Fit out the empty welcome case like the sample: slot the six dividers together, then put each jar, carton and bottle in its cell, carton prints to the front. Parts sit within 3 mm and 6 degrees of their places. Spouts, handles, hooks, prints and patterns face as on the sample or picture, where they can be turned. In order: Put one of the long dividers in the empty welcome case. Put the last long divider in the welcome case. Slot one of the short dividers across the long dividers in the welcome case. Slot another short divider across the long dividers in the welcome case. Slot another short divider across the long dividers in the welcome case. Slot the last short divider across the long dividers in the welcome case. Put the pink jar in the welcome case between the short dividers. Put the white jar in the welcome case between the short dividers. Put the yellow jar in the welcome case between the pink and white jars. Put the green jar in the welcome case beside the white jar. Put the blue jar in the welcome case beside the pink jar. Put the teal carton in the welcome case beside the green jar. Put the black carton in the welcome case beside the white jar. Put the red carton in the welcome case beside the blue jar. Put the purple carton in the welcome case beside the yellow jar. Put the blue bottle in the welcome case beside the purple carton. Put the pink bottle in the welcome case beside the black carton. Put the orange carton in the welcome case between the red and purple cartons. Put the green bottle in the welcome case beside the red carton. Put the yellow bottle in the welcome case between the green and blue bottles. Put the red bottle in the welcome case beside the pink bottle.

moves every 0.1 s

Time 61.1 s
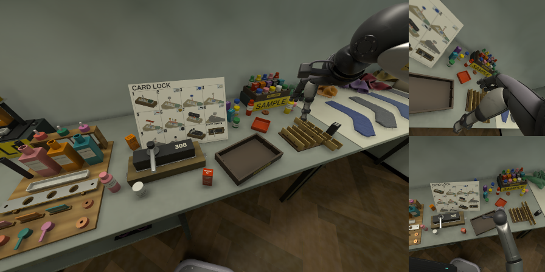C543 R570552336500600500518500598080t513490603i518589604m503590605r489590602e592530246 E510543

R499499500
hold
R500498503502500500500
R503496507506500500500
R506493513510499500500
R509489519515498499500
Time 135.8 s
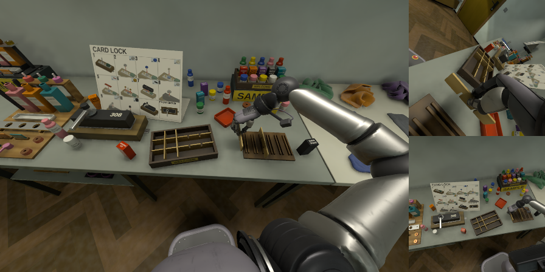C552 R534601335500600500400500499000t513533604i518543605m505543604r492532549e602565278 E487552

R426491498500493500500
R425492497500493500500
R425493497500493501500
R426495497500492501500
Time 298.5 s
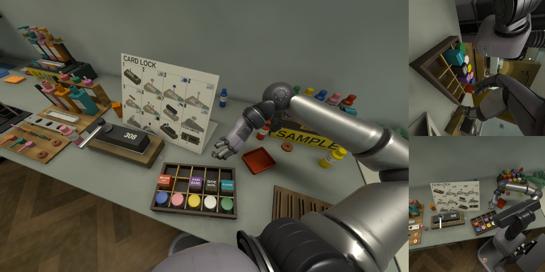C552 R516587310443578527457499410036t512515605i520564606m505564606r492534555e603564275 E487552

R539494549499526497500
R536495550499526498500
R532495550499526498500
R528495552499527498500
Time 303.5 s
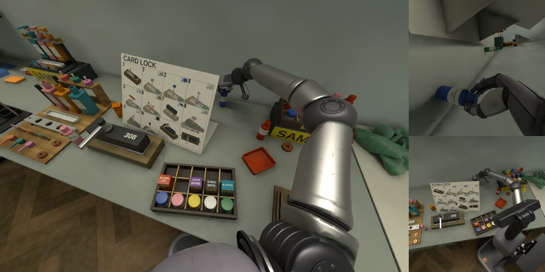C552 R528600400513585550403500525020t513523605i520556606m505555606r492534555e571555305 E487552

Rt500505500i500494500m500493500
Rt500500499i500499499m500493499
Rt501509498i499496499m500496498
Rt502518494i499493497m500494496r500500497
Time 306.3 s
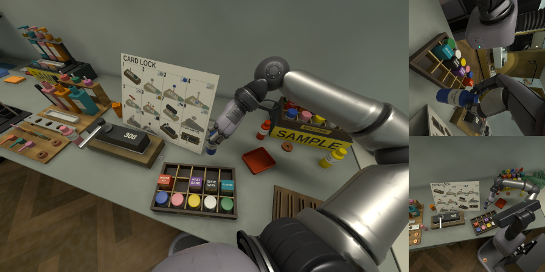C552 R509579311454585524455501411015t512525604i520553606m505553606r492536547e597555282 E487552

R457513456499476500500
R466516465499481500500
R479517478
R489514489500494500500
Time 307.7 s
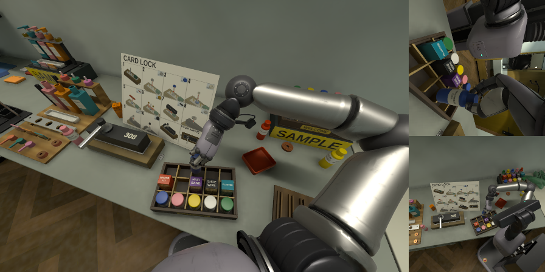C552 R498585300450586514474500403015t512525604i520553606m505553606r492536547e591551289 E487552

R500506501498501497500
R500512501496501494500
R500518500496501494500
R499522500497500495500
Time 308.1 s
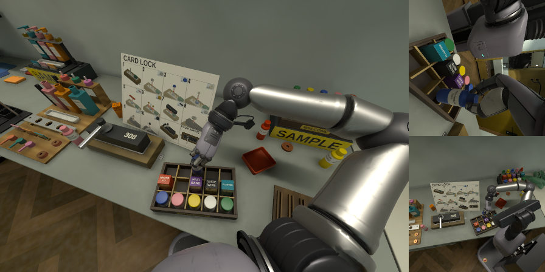C552 R498588300454588511473499404015t512525604i520553606m505553606r492536547e589551290 E487552

R499523499
R499522499499500499500
R499518500
R499513499
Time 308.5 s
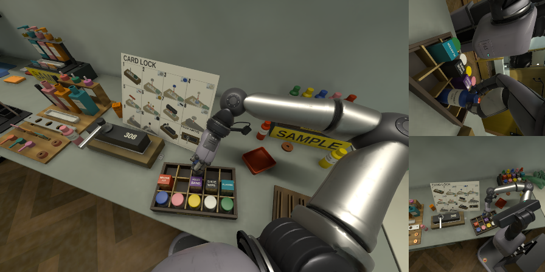C552 R498595300456589510473497404015t512525604i520553606m505553606r492536547e589553291 E487552

R499508499
R499504499
R499502500
R500502500
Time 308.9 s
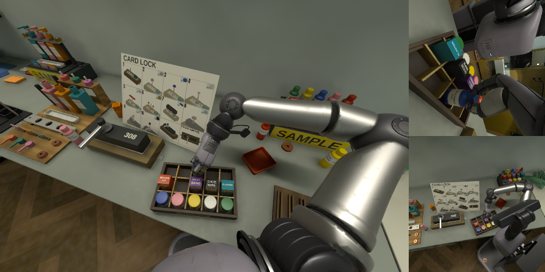C552 R498598300456589510473497404015t512525604i520553606m505553606r492536547e589553292 E487552

hold
hold
R499500499
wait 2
Rt501510497i499494498m500495498
Rt500501500i500499500m500499500
Rt500499500i500502500m500502500
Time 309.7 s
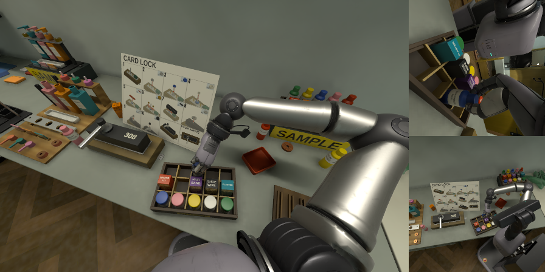C552 R498598300456589510473497404017t511523605i520553606m505553606r492536547e589553292 E487552

Rt500498500i500503500m500503500
Rt500497500i500504500m500504500
Rt501493500i500508500m500508500r500499502
Rt501495500i500506500r500498505
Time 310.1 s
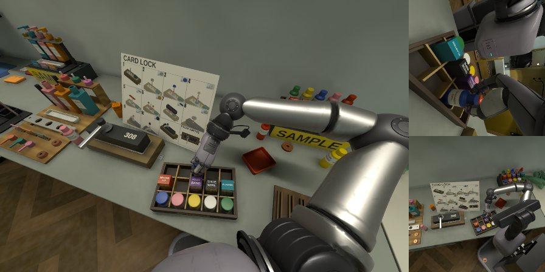C552 R498598300456589510473497404026t511520605i520558606m505558606r492536547e589553292 E487552

Rm501504500r500498505
Rr500499505
Rr500500504
R499495500r500500503
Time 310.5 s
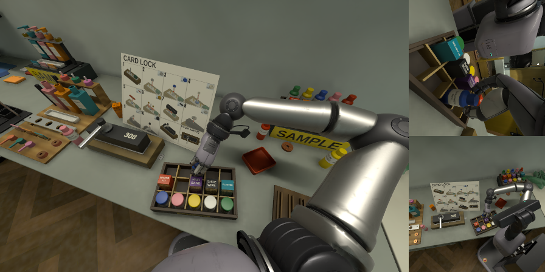C552 R498598300456589510473497404033t512517605i520562606m505562606r492534553e589553292 E487552

R500487500
R498475498500503499500r500500501
R494463494500507497500
R489459488499512495500t500501500
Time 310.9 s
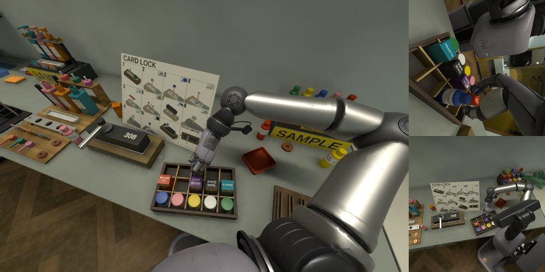C552 R498594300456589510472497404033t512516605i520562606m506562606r492534555e589551291 E487552

R485463484498517493500
R483472481497520492500
R482480481496522492500
R481486481495523492500
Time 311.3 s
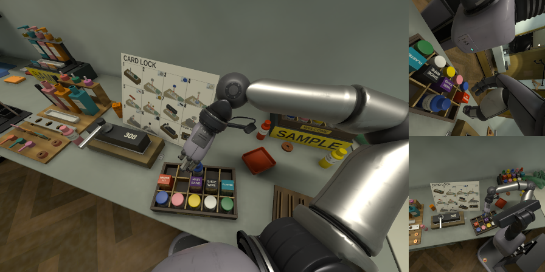C552 R494582295467593516453498412032t512517605i520562606m506562606r492534555e587544288 E487552

R481491481495523492500
R481496481495522493500e489480495
R483502483495520493500
R486508486496517495500
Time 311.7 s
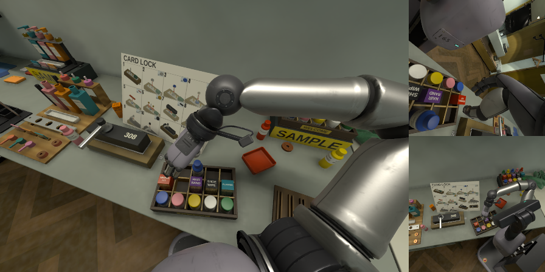C552 R489580290478596518435499424032t512517605i520562606m506562606r492534555e584537287 E487552

R491512491497511497500
R495511494498506498500
R497507497
hold
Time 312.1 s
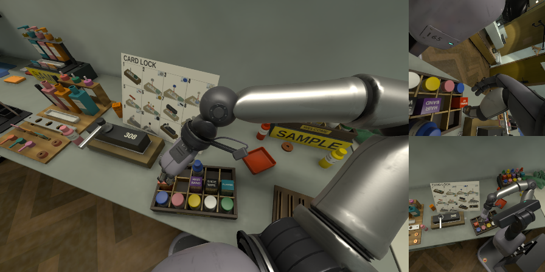C552 R487583287483597517426499433032t512517605i520562606m506562606r492534555e582534286 E487552

hold
hold
hold
B500502499
B500506495
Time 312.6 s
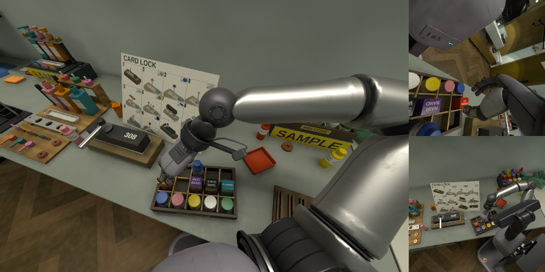C552 R486584287484597516426499433032t512517605i520562606m506562606r492534555e581534286 E487552

B500513490
B500521484
B500529479
B500536474
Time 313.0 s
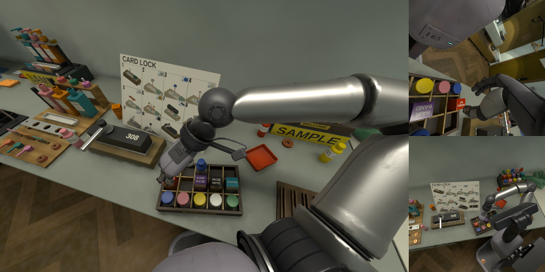C552 R486584287484597516426499433032t512517605i520562606m506562606r492534555e581534286 E487552

B500542470
B500548465
B501553461
B502558458
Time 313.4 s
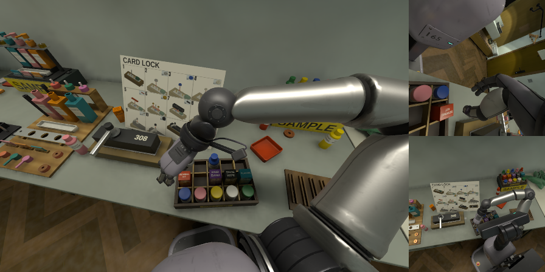C552 R486584287484597516426499433032t512517605i520562606m506562606r492534555e581534287 E487552

B502562455
B502565452
B502568449
B502571448
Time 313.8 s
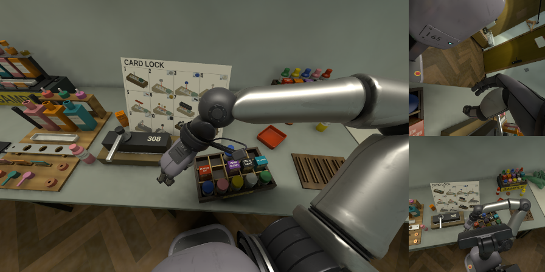C552 R486584287484597516426499433032t512517605i520562606m506562606r492534555e581534287 E487552

B502572447
B502573446
B502573446
B502573446
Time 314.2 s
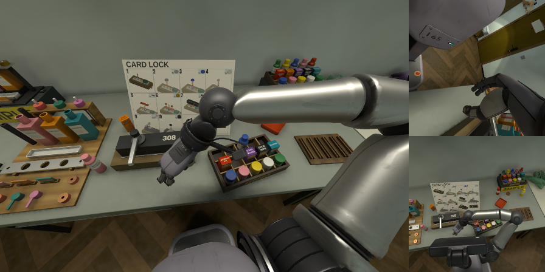C552 R486584287484597517426499433032t512517605i520562606m506562606r492534555e581534287 E487552

B502571448
B502569449
B502565452
B502562454
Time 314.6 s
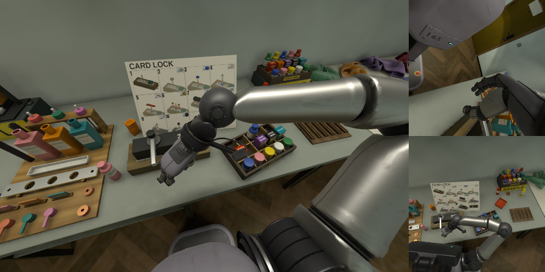C552 R487584287484597517426499433032t512517605i520562606m506562606r492534555e582534287 E487552

B501558458
B501553461
R500500500 B501547465
B501541469
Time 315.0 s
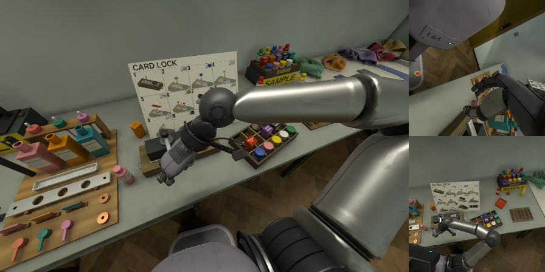C552 R487584287484597517426499433032t512517605i520562606m506562606r492534555e581534285 E487552

B500535474
B500528479
B500521484
B500514490
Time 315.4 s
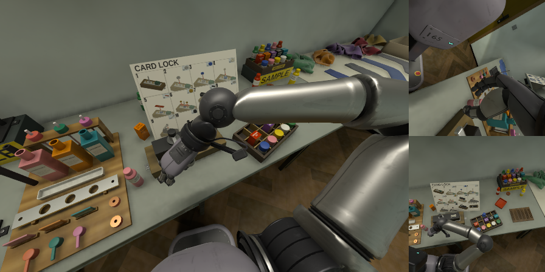C552 R487584287484597517426499433032t512517605i520562606m506562606r492534555e582534286 E487552

B500507495
hold
hold
hold
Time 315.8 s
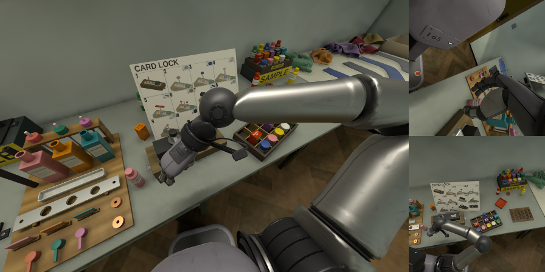C552 R487584287484597516426499433032t512517605i520562606m506562606r492534555e582534286 E487552

hold
R489500501499504499500t500499500
R478500503498508498500
R462500506496514496500
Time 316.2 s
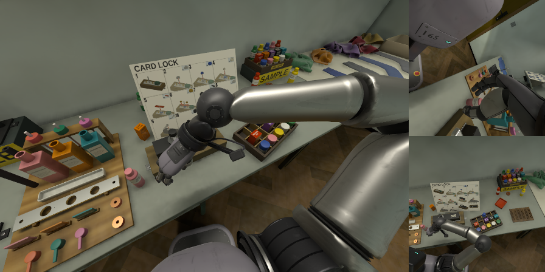C552 R484584287485598516424499435032t512517605i520562606m506562606r492534555e579533287 E487552

R450500509494519495500
R442500510493522495500
R439501511492523495500
R438502511492524496500
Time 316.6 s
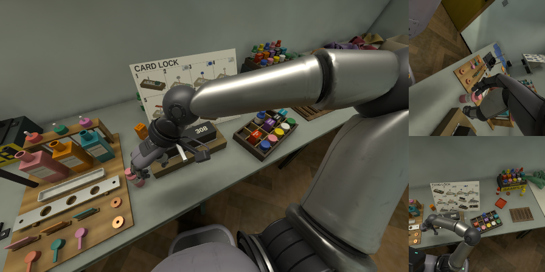C552 R469584290494599511412500453033t512516605i520562606m506562606r492534555e562523289 E487552

R439505511491524496500
R442509510492523497500
R449512509493520498500
R464514506495514499500
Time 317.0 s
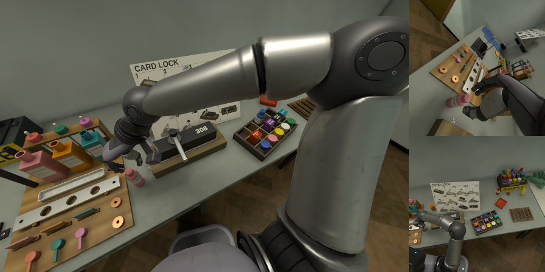C552 R451586293500600503403501476033t512516605i520562606m506562606r492534555e543519289 E487552

R479514504497508500500
R491510501
hold
hold
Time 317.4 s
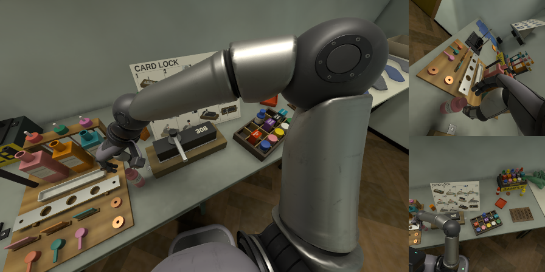C552 R446590294500600500402500483033t512516605i520562606m506562606r492534555e537519289 E487552

hold
hold
R500500500
hold
hold
R500500500
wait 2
R500508500
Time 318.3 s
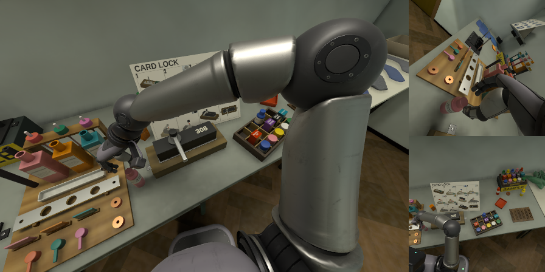C552 R446590294500600500402500483033t512516605i520562606m506562606r492534555e537519289 E487552

R500515501
R500521501
R500522501
R500520500
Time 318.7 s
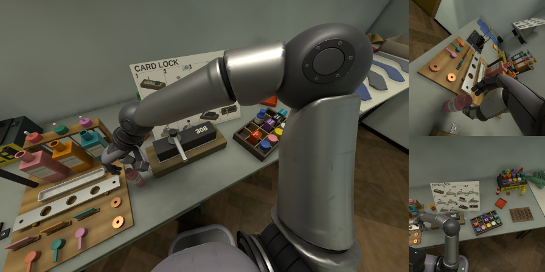C552 R446596295500600500402500483033t512516605i520562606m506562606r492534555e535521291 E487552

R500516499
hold
hold
hold
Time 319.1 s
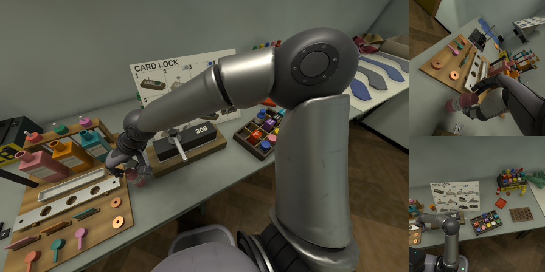C552 R446600295500600500402500483033t512516605i520562606m506562606r492534555e534522292 E487552

hold
hold
R499500500t500506500i500493500m500494500
hold
Ri500493499m500493499
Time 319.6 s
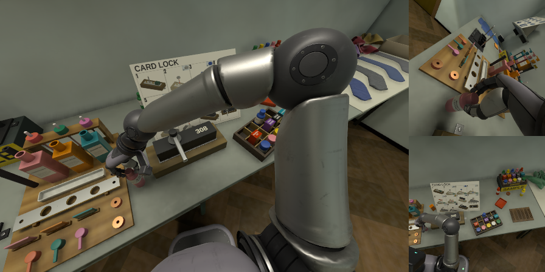C552 R446600295500600500402500483022t512521605i520556606m506557606r492534555e534522292 E487552

Rt500505499i500493499m500493499
Rt500505500i500494500m500494500
Rt501500500i499500500m500495500
Rt501507498i499498499m500498498
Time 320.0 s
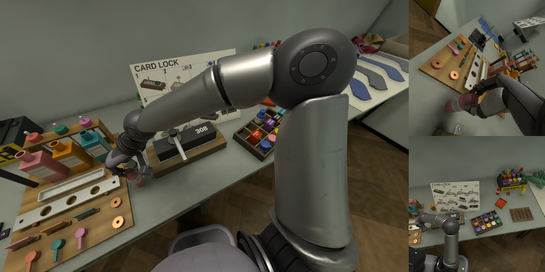C552 R446600295500600500402500483018t512521605i520553606m506552606r492534555e534522292 E487552

Rt502515495i499494497m499495496r500500498
Rt501518494i499492497m499494496
Rt501513496i499494498m500494498r500500497
R500494499t501513496i499493498
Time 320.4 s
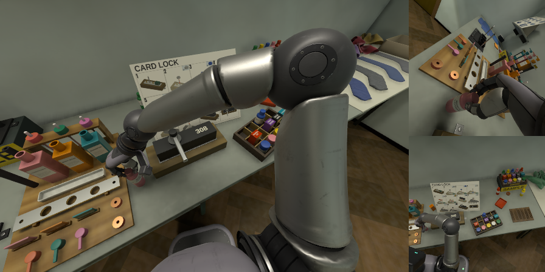C552 R446600295500600500402500483016t513524604i520553605m505553605r492534553e534522292 E487552

R500485499i499492498m500493498r500500498
R500470499t501514496r500500498
R500453499r500500498
R500439499t501515495m499492496r500500498
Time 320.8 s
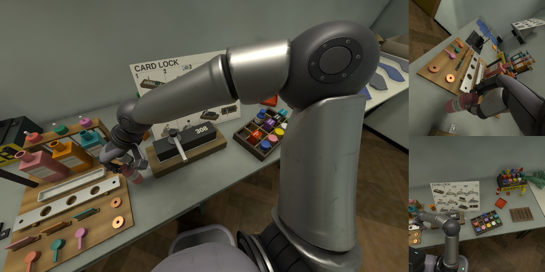C552 R446590295500600500401500483016t513524604i520553605m505552605r492534550e536520290 E487552

R500429499t501517495i498491497m499491496r500500498
R500424499t501519494i498490497r500501498
R500422499
R507426503500501500500r500501499
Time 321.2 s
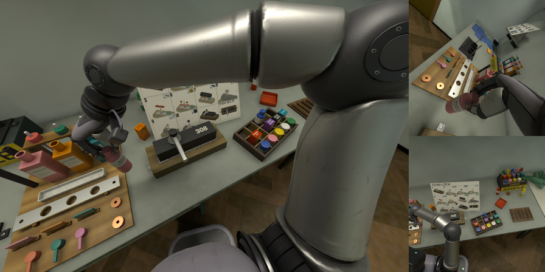C552 R446567295500600500401500483015t512524604i520553605m504552605r492535548e540516285 E487552

R521434511500503500500r500501499
R537451520500506500500
R552471529500508500500
R561488534500510500500
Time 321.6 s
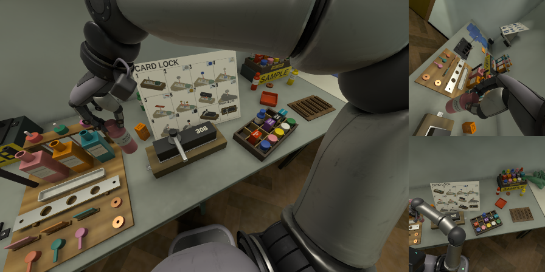C552 R458552301500600500401500489015t512524604i520553605m504552605r492536547e548514281 E487552

R565499537500510500500
R566503537500510500500
R567505537500510499500e550517498
R567505538500511499500e547520497
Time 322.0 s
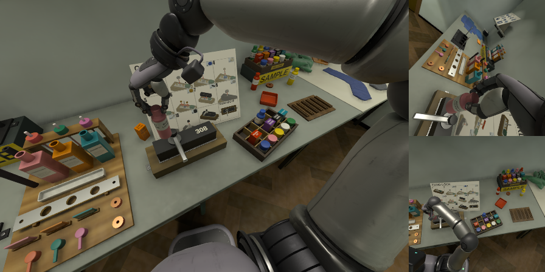C552 R478553313499600500400499500015t512524604i520553605m504552605r492536547e564517280 E487552

R567505538500511499500
R567505538500511499500
R566505537500510499500e539527499
R566505537500511499500e536528500
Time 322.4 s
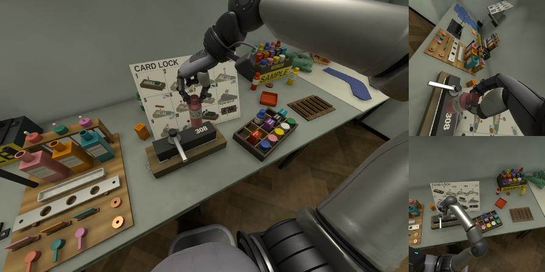C552 R500555325500600500401500512015t512524604i520552605m504552605r492536547e578524279 E487552

R566505538500511500500
R567505538500511500500
R567505538500511499500
R567504537500510499500
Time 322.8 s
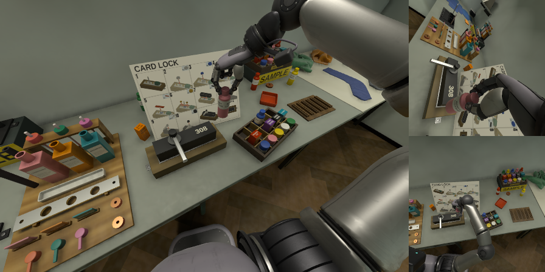C552 R521557337499600500403499523015t512524604i520552605m504552605r492536547e587533278 E487552

R567505538500510499500t501518494i499490496
R566505538500510499500
R567505538500511499500
R566504537500511499500
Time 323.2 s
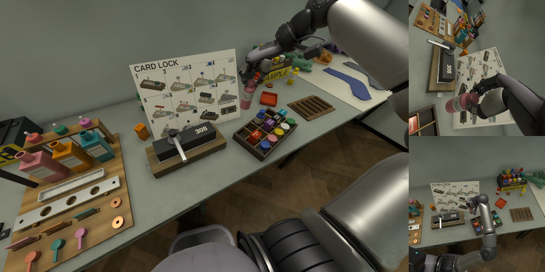C552 R542558349500600500406500534015t511524604i520552605m504552605r492536547e590537279 E487552

R567504537500511500500
R566506537500511500500
R566509537500511499500
R558521533501509499500
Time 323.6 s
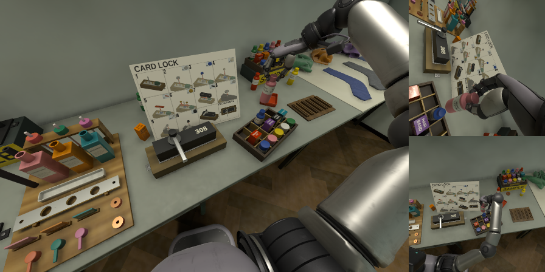C552 R563561361499600499411500545015t511524604i520552605m504552605r492536547e589539283 E487552

R545538526501507499500
R530553517501505499500
R516560509
R507554503
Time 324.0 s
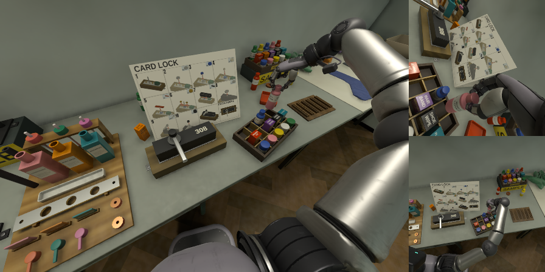C552 R572574367500600500413500550015t511524604i520552605m504552605r492536547e590545285 E487552

R501540500
R499525499
hold
hold
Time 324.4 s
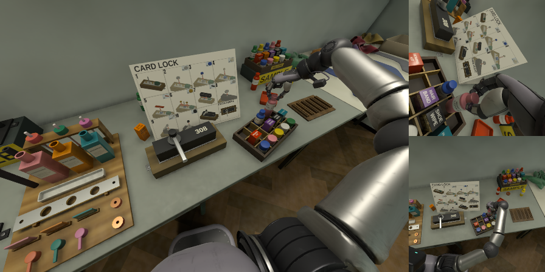C552 R573585367500600500413500550015t511524604i520552605m504552605r492536547e593549284 E487552

hold
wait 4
R499498499
R498498498t503518494i498490496
hold
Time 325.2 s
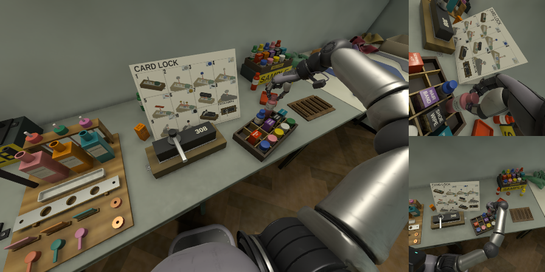C552 R573585367500600500413500550015t511524604i520552605m504552605r492536547e593549284 E487552

hold
hold
hold
R499505500500503501500
R499511500499506501500
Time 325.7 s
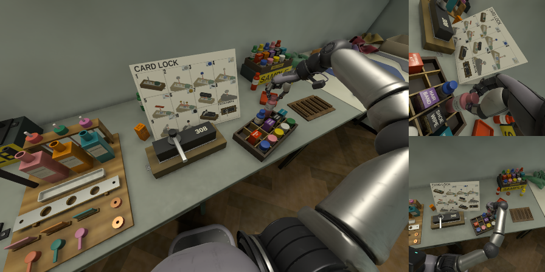C552 R573586367500600500414500551015t511524604i520552605m504552605r492536547e593549284 E487552

R499518500499507501500
R499521499
R499522499
R499522499
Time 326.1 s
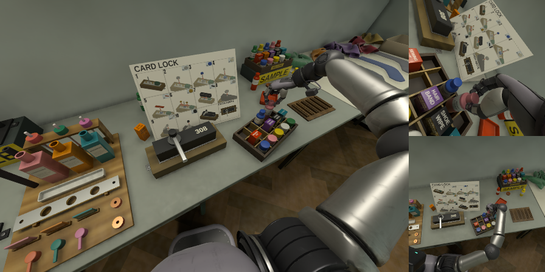C552 R573593367499600499417500556015t511524604i520552605m504552605r492536547e595551283 E487552

R499518499
R499513499
R499508499
Rt504518494
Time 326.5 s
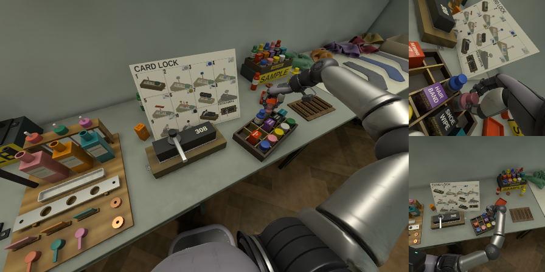C552 R573597367499600499417500556015t511524604i520552605m504552605r492536547e596553283 E487552

R499502499
hold
R499500500
hold
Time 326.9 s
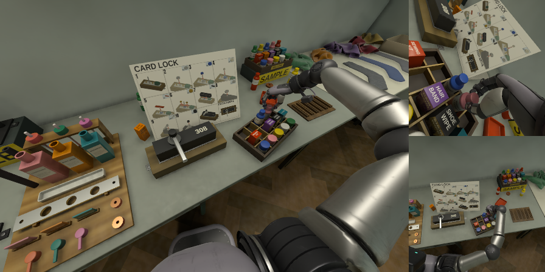C552 R573598367499600499417500556015t512524604i520552605m504552605r492536547e596553283 E487552

hold
R499499499
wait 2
R499497499
R499496500
R499496500500497500500
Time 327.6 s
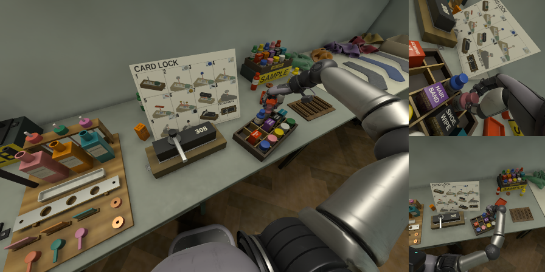C552 R573598367499600499417500556015t512524604i520552605m504552605r492536547e596553283 E487552

R500497501501495499500
R500499501501495499500
hold
R499501500
